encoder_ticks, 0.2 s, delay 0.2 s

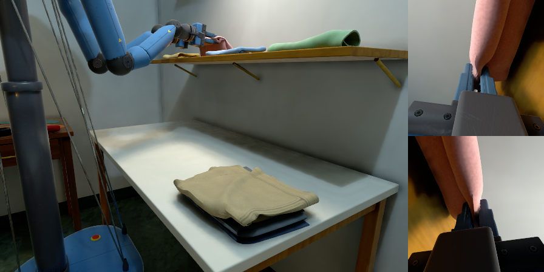R joints -20 12 111 -29 -46 -66, 676 -76 484, 99 0 -14, 14 0 99, 15. L joints -20 12 111 -29 -46 -66, 676 79 486, 99 0 -14, -14 0 -99, 13. Torso joints 835. Base. Camera -87 -1173 350, 52 82 -25, 84 -54 0
1816,2189,3309,1719,1529,1300,15,1818,2189,3311,1719,1530,1298,13,835,0,0,2048

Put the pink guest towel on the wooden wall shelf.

1811,2181,3328,1726,1505,1291,10,1816,2181,3332,1735,1500,1280,10,835,0,0,2048
